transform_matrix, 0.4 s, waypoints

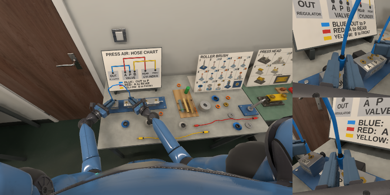R 567 55 93, 77 61 -17, 62 -79 0, 13. L 565 189 92, 75 -63 -17, -64 -77 0, 14. Base. Camera 102 -7 804, 55 -6 -83, -10 -99 0
right matrix: 0.134 0.619 0.774 0.567 0.100 -0.786 0.610 0.055 0.986 -0.004 -0.167 0.093; gripper: 0.013
left matrix: 0.125 -0.644 0.755 0.565 -0.108 -0.765 -0.635 0.189 0.986 -0.002 -0.166 0.092; gripper: 0.014
base: 0.000 0.000 0.000

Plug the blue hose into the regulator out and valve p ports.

right matrix: 0.134 0.619 0.774 0.569 0.101 -0.786 0.610 0.054 0.986 -0.004 -0.168 0.085; gripper: 0.000
left matrix: 0.125 -0.643 0.755 0.567 -0.108 -0.766 -0.634 0.189 0.986 -0.002 -0.165 0.085; gripper: 0.000
